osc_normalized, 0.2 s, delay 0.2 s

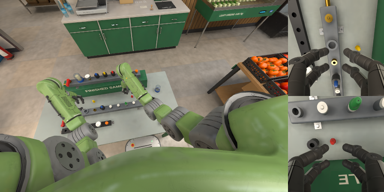R 537 37 925, -1 0 -100, 5 100 -1, 26, tips 18 -21 146, 18 21 147, -18 21 146, -18 -21 146. L 452 411 970, 1 0 -100, 99 -12 1, 28, tips 18 22 147, 18 -22 146, -18 -22 146, -18 21 146. Base. Head -10 62. Camera 98 -10 1632, 46 -9 -88, -18 -98 0

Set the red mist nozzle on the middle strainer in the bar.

[0.008, -0.002, -0.072, 0.003, -0.002, 0.164, 0.59, 0.000, 0.000, 0.000, 0.000, 0.000, 0.000, 0.000, 0.000, 0.000, 0.000, 0.000, 0.000, -0.002, 0.000, 0.001, 0.000, 0.000, 0.000, 0.56, 0.000, 0.000, 0.000, 0.000, 0.000, 0.000, 0.000, 0.000, 0.000, 0.000, 0.000, 0.000, 0.000, 0.000, 0.000, 0.000, 0.000]
